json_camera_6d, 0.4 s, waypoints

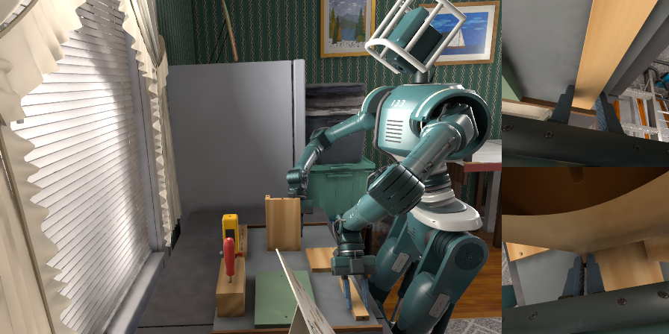R 171 242 1308, 0 97 -23, -100 2 9, 6. L 278 357 945, 4 96 -29, 100 -4 -1, 33. Base. Camera 1351, -4 -97 -23
{"right": {"position": [0.171, 0.242, 1.308], "rotation": [-0.096, -0.232, -0.968, -0.995, 0.025, 0.093], "gripper": 0.006}, "left": {"position": [0.278, 0.357, 0.945], "rotation": [0.023, 0.285, 0.958, 0.999, -0.041, -0.012], "gripper": 0.033}, "base": [0.000, 0.000, 0.000]}

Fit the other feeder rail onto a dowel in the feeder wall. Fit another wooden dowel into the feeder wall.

{"right": {"position": [0.171, 0.252, 1.310], "rotation": [-0.101, -0.234, -0.967, -0.995, 0.019, 0.100], "gripper": 0.000}, "left": {"position": [0.277, 0.356, 0.945], "rotation": [0.016, 0.285, 0.958, 0.999, -0.043, -0.003], "gripper": 0.000}, "base": [0.000, 0.000, 0.000]}
